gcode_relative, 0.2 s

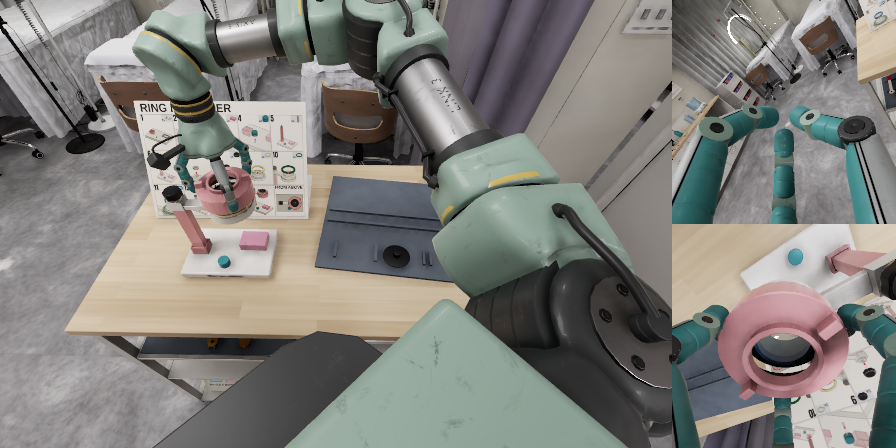R 559 -166 1031, -1 0 -100, 98 -19 -1, 99, tips 0 -58 147, 50 27 147, -51 28 147. L 256 475 1121, 96 -27 -10, -28 -94 -18, 12, tips 0 14 147, 12 -7 146, -13 -7 146. Base. Head -40 49. Camera 83 -49 1422, 50 -42 -75, -64 -77 0

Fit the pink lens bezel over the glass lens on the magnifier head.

T1 G91 G1 X-0.3 Y1.0 Z-4.6 A0.0 B0.0 C0.0 S84.5
T2 G91 G1 X0.0 Y0.0 Z0.0 A0.0 B0.0 C0.0 S12.5
